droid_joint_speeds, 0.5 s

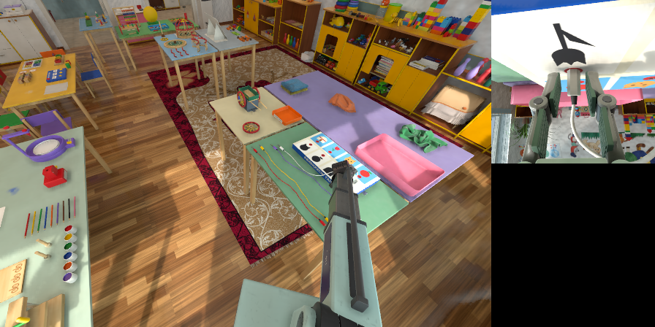R joints 10 72 129 110 -40 -45 64, 798 -243 66, 41 -54 -73, 79 61 0, 28. Torso joints 696. Base. Camera 32 187 943, 64 15 -75, 22 -98 0

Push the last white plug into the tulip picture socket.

[-0.02, 0.04, -0.009, -0.009, 0.03, -0.04, -0.02, 0.70, 0.001, 0.000, 0.000, 0.000]
